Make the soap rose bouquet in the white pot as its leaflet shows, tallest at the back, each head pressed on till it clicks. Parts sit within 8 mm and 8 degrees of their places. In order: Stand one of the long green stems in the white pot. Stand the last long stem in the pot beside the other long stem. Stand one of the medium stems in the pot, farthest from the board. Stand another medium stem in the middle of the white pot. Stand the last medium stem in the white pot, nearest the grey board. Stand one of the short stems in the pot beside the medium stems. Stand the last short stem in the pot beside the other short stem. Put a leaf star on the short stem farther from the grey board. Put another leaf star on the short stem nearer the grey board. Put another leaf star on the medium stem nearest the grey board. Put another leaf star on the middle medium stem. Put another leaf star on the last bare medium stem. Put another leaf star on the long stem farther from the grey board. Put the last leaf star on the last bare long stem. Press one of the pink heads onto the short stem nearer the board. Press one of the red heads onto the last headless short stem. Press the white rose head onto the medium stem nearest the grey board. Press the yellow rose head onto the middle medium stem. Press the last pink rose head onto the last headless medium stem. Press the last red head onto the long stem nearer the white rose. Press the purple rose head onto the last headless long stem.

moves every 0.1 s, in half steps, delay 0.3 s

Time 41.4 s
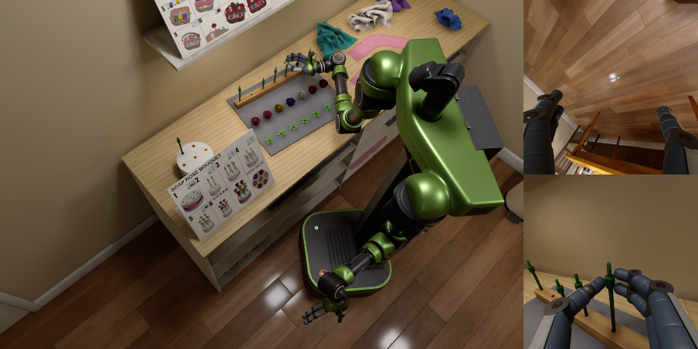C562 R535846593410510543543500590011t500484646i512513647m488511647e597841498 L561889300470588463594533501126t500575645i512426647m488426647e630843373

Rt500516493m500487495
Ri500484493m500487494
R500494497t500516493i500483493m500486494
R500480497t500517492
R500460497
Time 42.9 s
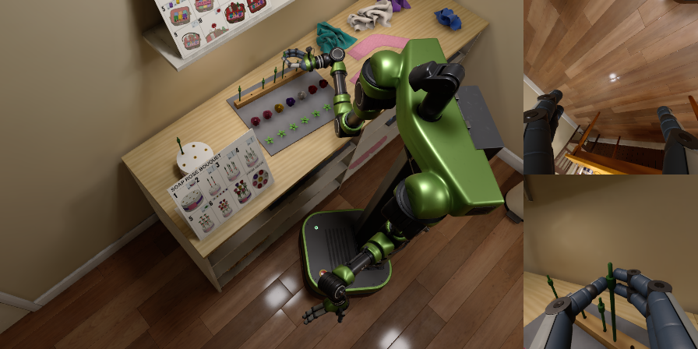C562 R529832583409511540540500592006t500488645i512512647m488511646e596843493 L561889301470588463594533501126t500575645i512426647m488426647e630843373

R408488396501488502500
R405490399498488501500
R403490400498488501500
R401490401500488500500
R401490401500488500500
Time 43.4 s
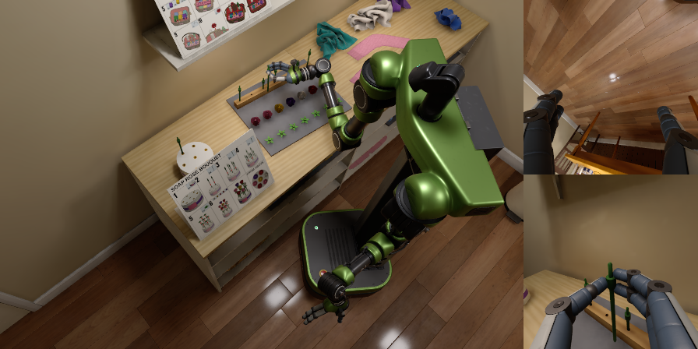C562 R507830558406511532532500595006t500488644i512512647m488510646e594846478 L561889300470588463594533501126t500575645i512426647m488426647e630843373

R401488401501488502500
R401490401500488500500
R400490402500488500500
R400488402500488500500
R400488402500490500500
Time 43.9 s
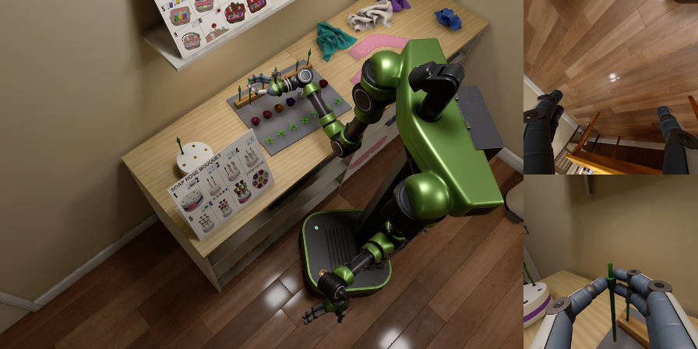C562 R488828539404511525525500597006t500488644i512512647m488510646e593847474 L561889300470588463594533501126t500575645i512426647m488426647e630843373

R401490404500490500500
R401490404500488500500
R399490405500488500500
R398490403500488500500
R398490403500488500500
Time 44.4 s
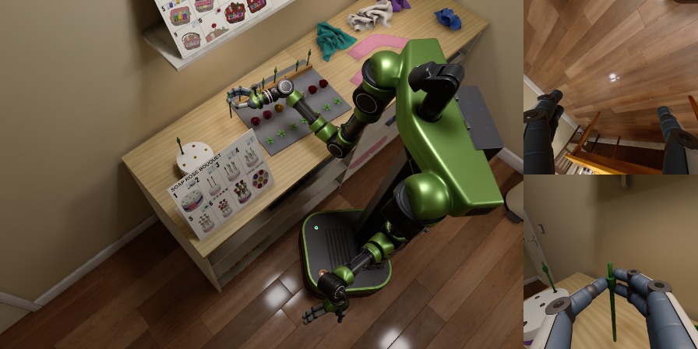C562 R466826518402512518518500598006t500488644i512512647m488510646e588846474 L561889300470588463594533501126t500575645i512426647m488426647e630843373

R399490405500488500500
R403490407500488500500
R407490412500490500500
R423490427500490500500
R440492445500492500500
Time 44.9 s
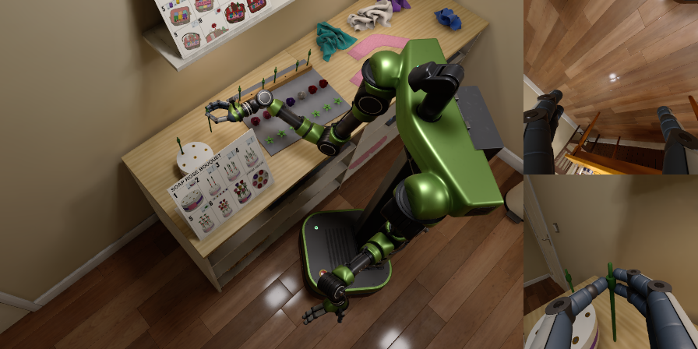C562 R442824495401512509509500600006t500488644i512512647m488510646e573843476 L561889300470588463594533501126t500575645i512426647m488426647e630843373

R463494465500492500500
R479496478t500519491i500478489
hold
hold
hold
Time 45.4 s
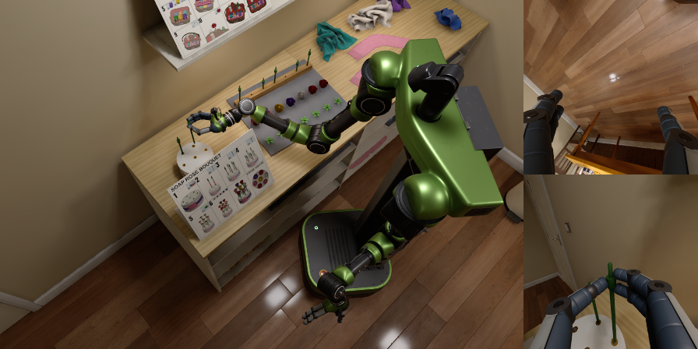C562 R428823482401512503503500600006t500488644i512512647m488510646e564840476 L561889300470588463594533501126t500575645i512426647m488426647e630843373

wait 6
R503502500
R503508500503498500500
R503512500504498499500
R503512500506500501500
R503512500504500499500
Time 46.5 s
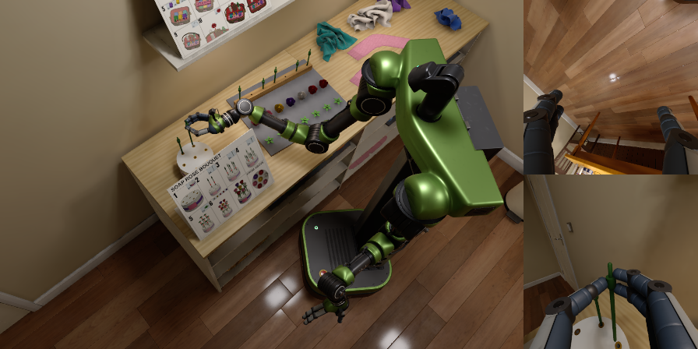C562 R427823481401512502502500600006t500488645i512512647m488510646e563840476 L561889300470588463594533501126t500575645i512426647m488426647e630843373

R503512500
R503510500
R503508500
R502506499
hold
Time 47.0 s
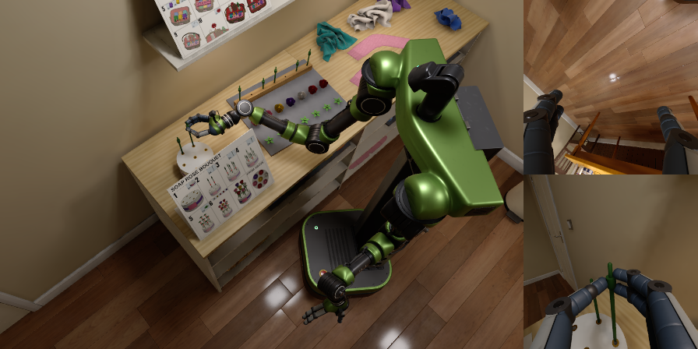C562 R427826481401512501501497600006t500488645i512512647m488510646e563840476 L561889300470588463594533501126t500575645i512426647m488426647e630843373

R502502499
R502502499
hold
R503502500
R503502500
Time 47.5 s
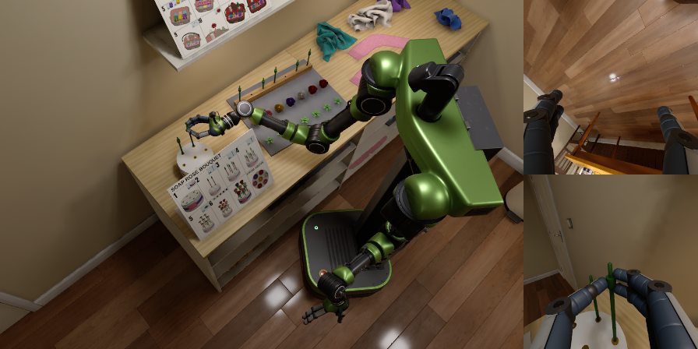C562 R427828481401512501501497600006t500488645i512512647m488510646e563840476 L561889300470588463594533501126t500575645i512426647m488426647e630843373

R503504500
R502506499
R502510499t500518492i500477488m500482491
R502512499
R502512499
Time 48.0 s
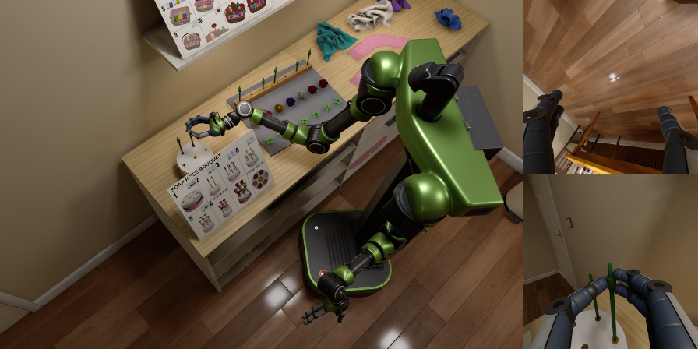C562 R427829481401512501501497600006t500488645i512512647m488510646e564840476 L561889300470588463594533501126t500575645i512426647m488426647e630843373

R502512499
R504512499
R504512499
R503512500
R502512499
